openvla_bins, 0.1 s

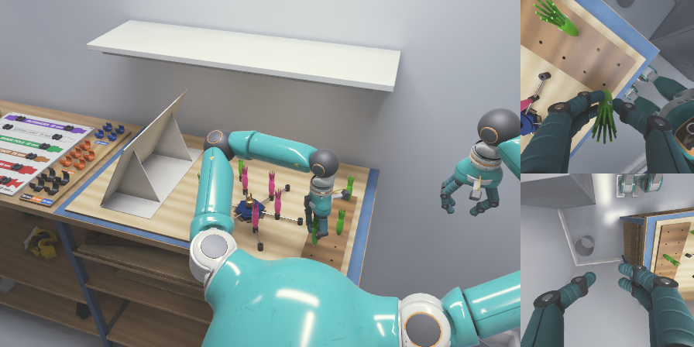R 461 77 968, 5 70 72, -92 -24 30, 31, tips 0 -25 145, 12 24 147, -12 23 147. L 156 160 1182, 0 79 61, 24 59 -77, 10, tips 0 14 144, 12 -12 146, -12 -14 146. Base. Camera 975, 0 -80 -60

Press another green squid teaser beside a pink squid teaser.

128 128 128 128 128 128 63 128 128 128 128 128 128 128 128 128 108 125 132 128 126 127 0 128 126 127 128 130 128 128 129 126 128 128 128
